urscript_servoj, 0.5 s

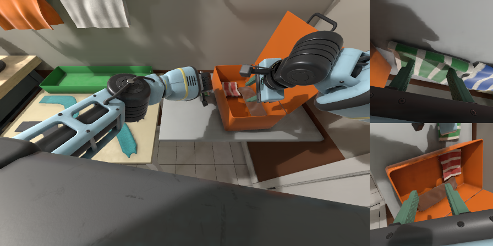R joints 109 44 -76 116 62 -84 -32, 551 -168 988, 51 9 -86, 84 18 52, 50. L joints 105 -6 -110 39 55 -53 -102, 737 25 802, 64 11 -76, -18 98 0, 60. Torso joints 408. Base. Head 9 57. Camera 181 11 1300, 53 9 -84, 16 -99 0
servoj([1.9043, 0.7752, -1.3338, 2.0332, 1.0825, -1.4723, -0.5505]) # right
rq_move(139) # right
servoj([1.8338, -0.1070, -1.9235, 0.6850, 0.9547, -0.9170, -1.7747]) # left
rq_move(115) # left
set_torso([0.408])
set_base([0.000, 0.000, 0.0000])
set_head([0.1603, 0.9988])

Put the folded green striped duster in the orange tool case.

servoj([1.8231, -0.1189, -1.9209, 0.6524, 0.9585, -0.9047, -1.7917]) # left
set_head([0.1596, 0.9976])
